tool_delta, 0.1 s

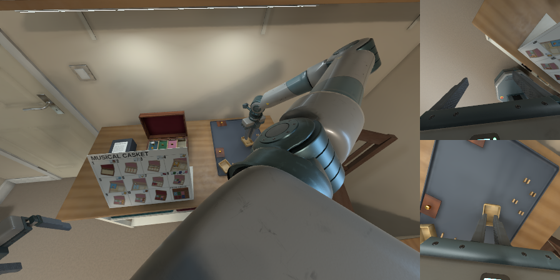R 247 704 572, 0 100 0, 91 0 41, 19. L -551 579 8, 0 100 0, 64 0 77, 128. Base. Head -50 52. Camera 769, 0 79 61, 100 0 0

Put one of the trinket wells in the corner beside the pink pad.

R499502504500500499500 L500500500500500500500 B500500500
